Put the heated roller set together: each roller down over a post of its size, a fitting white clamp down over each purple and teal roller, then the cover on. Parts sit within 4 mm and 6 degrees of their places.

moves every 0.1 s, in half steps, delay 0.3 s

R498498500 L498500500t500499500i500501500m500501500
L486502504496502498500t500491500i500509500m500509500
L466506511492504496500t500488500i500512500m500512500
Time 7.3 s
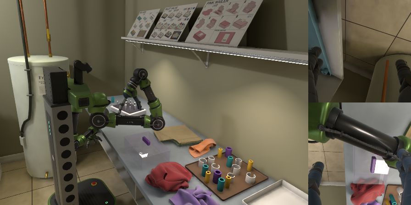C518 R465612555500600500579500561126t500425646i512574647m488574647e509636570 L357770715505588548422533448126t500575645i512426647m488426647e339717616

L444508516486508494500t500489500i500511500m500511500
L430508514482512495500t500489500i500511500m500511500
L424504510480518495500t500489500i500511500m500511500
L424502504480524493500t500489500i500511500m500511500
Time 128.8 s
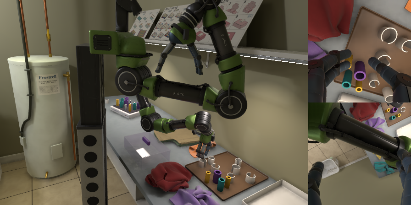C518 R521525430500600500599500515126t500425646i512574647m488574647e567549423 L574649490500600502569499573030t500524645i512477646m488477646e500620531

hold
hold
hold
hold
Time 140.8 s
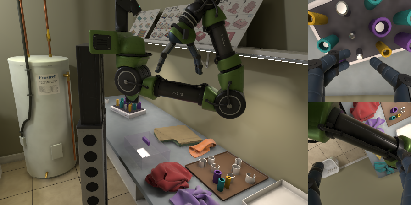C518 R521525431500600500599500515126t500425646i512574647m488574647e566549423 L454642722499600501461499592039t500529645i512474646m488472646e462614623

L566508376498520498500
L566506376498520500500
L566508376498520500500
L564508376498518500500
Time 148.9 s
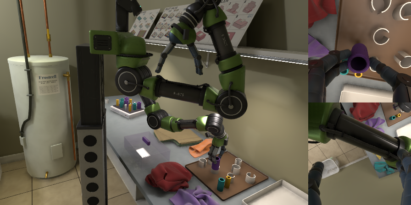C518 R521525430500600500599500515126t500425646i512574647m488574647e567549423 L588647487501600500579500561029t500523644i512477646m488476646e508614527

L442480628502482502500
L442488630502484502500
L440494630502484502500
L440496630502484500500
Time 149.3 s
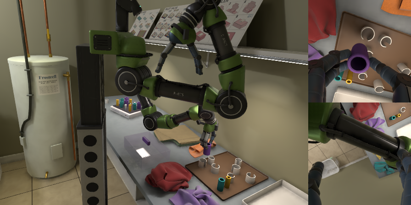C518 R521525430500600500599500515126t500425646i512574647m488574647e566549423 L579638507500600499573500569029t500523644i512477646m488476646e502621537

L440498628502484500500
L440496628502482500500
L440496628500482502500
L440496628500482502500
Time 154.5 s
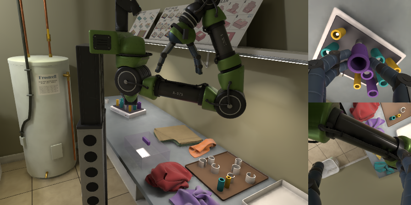C518 R521525431500600500599500515126t500425646i512574647m488574647e566549423 L437639707500600500404500529029t500523644i512477646m488476646e459615622

L498552498
L498552500
L498544498
L498530498
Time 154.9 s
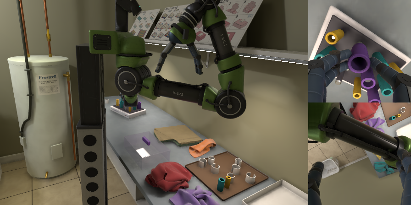C518 R521525431500600500599500515126t500425646i512574647m488574647e566549423 L437647706500600500404500529029t500524645i512478646m488477646e459617619

L498518498
hold
hold
hold
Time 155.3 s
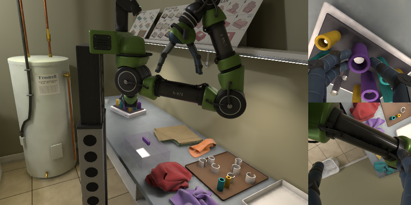C518 R521525431500600500599500515126t500425646i512574647m488574647e566549423 L437654706500600500404500529029t500524645i512478646m488477646e459618617

hold
Lt500495499i500504499m500505499
L498496500t500501500i500501500m500500501
L498480500t500502500i500499500m500498500
L500460496t500503500i500497500m500497500
L513438482500504500500t500503500i500496500m500496500
L533428463500512500500t500499500i500499500m500500499
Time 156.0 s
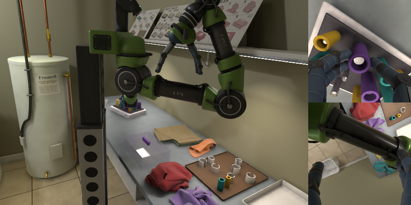C518 R521525431500600500599500515126t500425646i512574647m488574647e566549423 L437654706500600501404500529031t500525645i512478646m488476647e459618617

L558446436500522500500t500499500i500498500m500499500
L577470414500530500500t500500501
L591494399498534500500t500501500
L595500395498536500500
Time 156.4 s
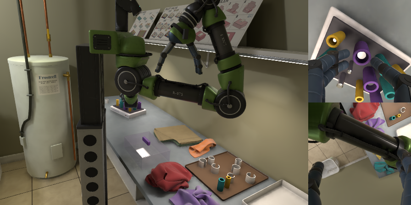C518 R521524431500600500599500515126t500425646i512574647m488574647e566549423 L440646704500600501405500531037t500528645i512475646m488473646e460619617

L595504395498536500500
L595504397500536500500
L595506397500536498500
L595506397498536498500
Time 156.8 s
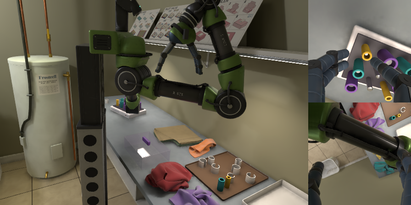C518 R521525431500600500599500515126t500425646i512574647m488574647e566549423 L454642689500600501412499548037t500528645i512473646m488473647e465626604

L593506395498538498500
L595504395498540500500
L593504397498542500500
L593506397498542498500
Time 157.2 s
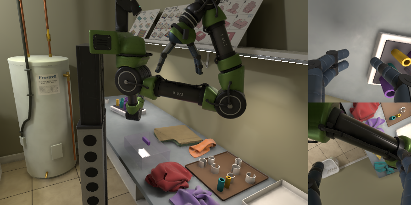C518 R521525431500600500599500515126t500425646i512574647m488574647e566549423 L471643671500600501425499566037t500528645i512473646m488473647e468632587

L593506397498544498500
L593506397498546498500
L591506399498546498500
L587506401498548498500
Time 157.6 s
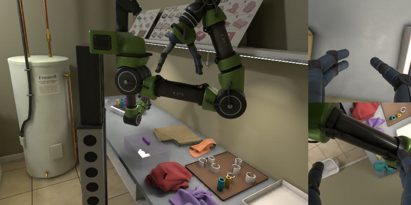C518 R521525431500600500599500515126t500425646i512574647m488574647e566549423 L488644654499600501443499582037t500528645i512473646m488473647e466634573

L581508408498548498500
L575508412498548498500
L572508416498548498500
L568506416498548498500
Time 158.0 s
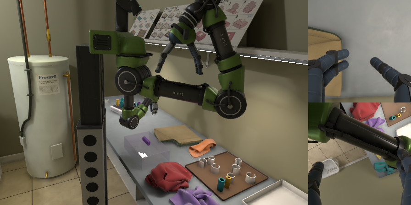C518 R521525431500600500599500515126t500425646i512574647m488574647e566549423 L504645636499600501467499594037t500528645i512473646m488473647e462635564

L564506416498550498500
L564506416498550498500
L561506414498548498500
L559506414498548500500
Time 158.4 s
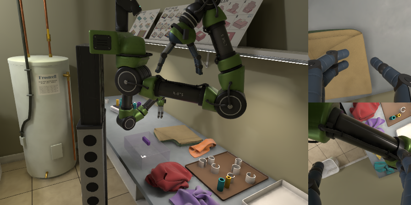C518 R521525431500600500599500515126t500425646i512574647m488574647e566549423 L517646621499600501495499600037t500528645i512473646m488473647e457634561

L555506412498548500500
L555508410498548498500
L551508408498548498500
L549508407498548498500
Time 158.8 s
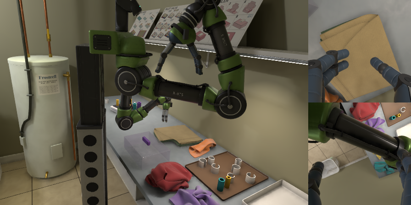C518 R521525431500600500599500515126t500425646i512574647m488574647e566549423 L528647606499600501524499597037t500528645i512473646m488473647e454634561

L549506405498550500500
L549506401498550500500
L551506394498550500500
L551506388498548498500
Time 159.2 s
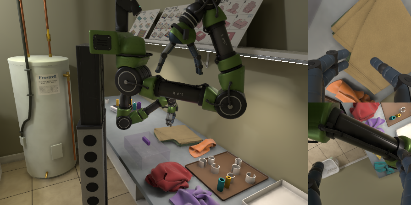C518 R521525431500600500599500515126t500425646i512574647m488574647e566549423 L537648591499600501550499586037t500528645i512473646m488473647e454634563

L554506380498548498500
L554506376498546500500
L556506372498544500500
L554506370498544500500
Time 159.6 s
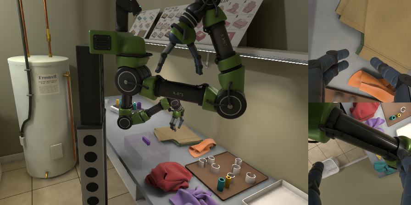C518 R521525431500600500599500515126t500425646i512574647m488574647e566549423 L546649573499600501573500568037t500528645i512473646m488473647e457635565

L554506368496542498500
L554504368496540498500
L554504370496538500500
L554504370498536500500
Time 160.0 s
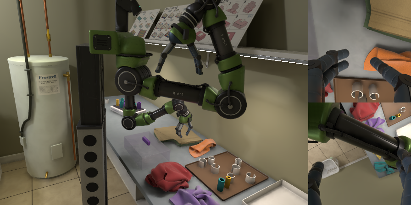C518 R521525430500600500599500515126t500425646i512574647m488574647e566549423 L555650551499600502589500546037t500528645i512473646m488473647e466635563

L552504370498534500500
L552502370498534498500
L552502370498534498500
L552502370498534500500
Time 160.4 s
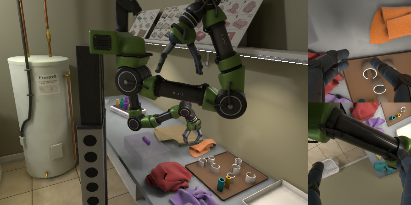C518 R521525430500600500599500515126t500425646i512574647m488574647e566549423 L565651529499600501597501524037t500528645i512473646m488473647e478633557

L552504370498534500500
L552504370498534500500
L552506370498536498500
L554510372498536498500
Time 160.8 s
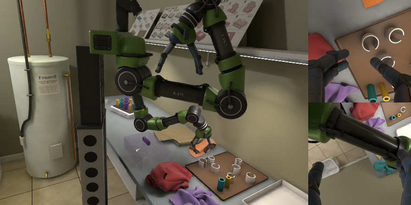C518 R521525430500600500599500515126t500425646i512574647m488574647e566549423 L574652506499600501600501504037t500528645i512473646m488473647e489629548

L554518376498528498500
L553524386496518498500
L543524409
L534520437
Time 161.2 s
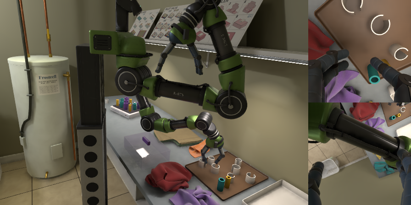C518 R521525430500600500599500515126t500425646i512574647m488574647e566549423 L584653484499600501599501483038t500528645i512473646m488473647e500622536

L519512467
hold
hold
L498498502500500500500
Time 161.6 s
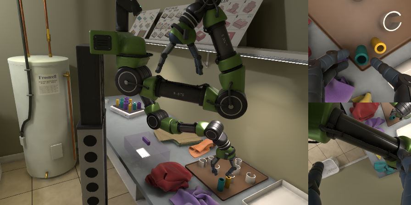C518 R521525430500600500599500515126t500425646i512574647m488574647e567549423 L592657467499600501597501475038t500528645i512473646m488473647e509613526

hold
hold
L496512498
L494524498
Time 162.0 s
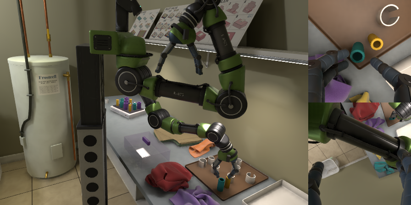C518 R521525431500600500599500515126t500425646i512574647m488574647e567549423 L593658465500600500597500475038t500528645i512473646m488473647e509612525

L492534498
L494534500
L496526500
L498516502t500496500i500504500m500504500
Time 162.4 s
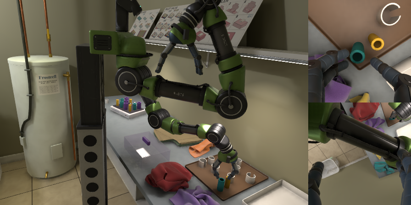C518 R521525430500600500599500515126t500425646i512574647m488574647e567549423 L593660465499600500597501475038t500528645i512473646m488473647e510611525

L498508502m500505500
Lt500495500i500504500m500505500
Lt500496500i500504500m500505500
Lt500496500i500504500m500505500
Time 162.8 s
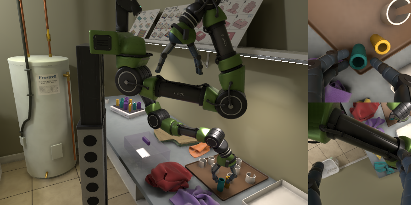C518 R521525430500600500599500515126t500425646i512574647m488574647e567549423 L592665464499600500597501475036t500527645i512474646m488474647e509612525

Lt500499500i500501500m500501500
Lt500496499i500502499m500503499
Lt500492497i500505498m500506498
L498496502t500489496i500508498m500509497
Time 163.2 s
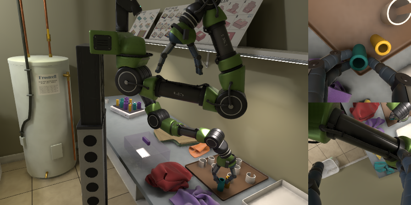C518 R521525430500600500599500515126t500425646i512574647m488574647e567549423 L592666465499600500597501475026t500522645i512479646m488480647e509612525

L496482502
L496460506t500490497i500508498m500509497
L492428516
L489402532
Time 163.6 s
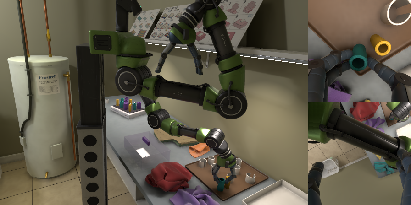C518 R521525430500600500599500515126t500425646i512574647m488574647e567549423 L592666465499600500597501475023t500520644i512480646m488480646e509612525

L480394557500496500500
L472400579500490500500
L467420601500480500500
L463438617500470500500
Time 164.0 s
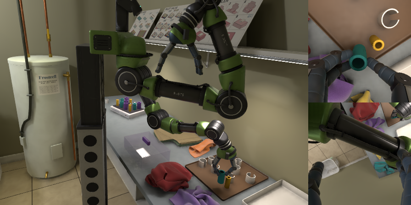C518 R521525430500600500599500515126t500425646i512574647m488574647e567549423 L591653468500600500597500475023t500520644i512480646m488480646e508613526

L460458627500466500500
L458472631502466502500
L456484633502468502500
L456492633502470502500
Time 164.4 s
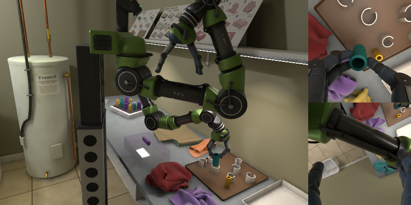C518 R521525430500600500599500515126t500425646i512574647m488574647e567549423 L586640485501600499599499487023t500520644i512480646m488480646e505618533

L456496635502470502500
L456498635502470502500
L456496635502470502500
L456496633500470500500
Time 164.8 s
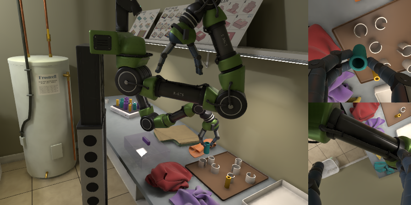C518 R521525430500600500599500515126t500425646i512574647m488574647e566549423 L579637507500600499600500506023t500520644i512480646m488480646e498625543

L456496633500468500500
L456496633502468500500
L454496633502466502500
L454496633502466502500
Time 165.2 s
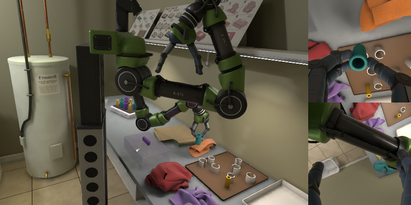C518 R521525430500600500599500515126t500425646i512574647m488574647e566549423 L572637530500600499597500524023t500520644i512480646m488480646e490630552

L454496633502462500500
L452496631502462500500
L450496632502458500500
L450496632502456500500
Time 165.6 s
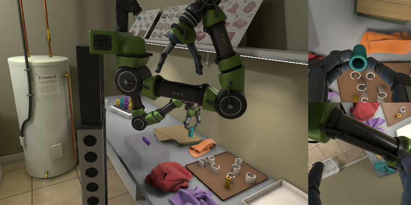C518 R521525430500600500599500515126t500425646i512574647m488574647e566549422 L564636552500600499591500542023t500520644i512480646m488480646e482632560

L450496630502454500500
L448496628502454502500
L446494626500454502500
L444494624500452502500
